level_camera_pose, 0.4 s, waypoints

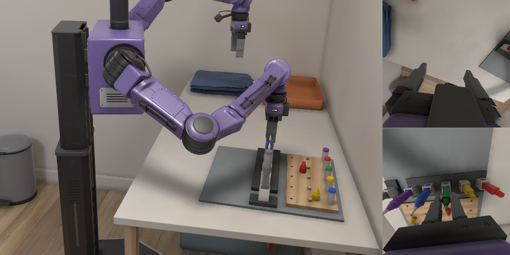R 277 574 1338, 1 100 -1, 12 1 99, 24. L 198 404 1794, 0 100 0, 11 0 -99, 94. Base. Camera 1506, 1 38 92, 100 -4 0
R569643585501600499512501599024 L550601699500600500511500401094 B500500500

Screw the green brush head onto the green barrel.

R569643585501600500426501567035
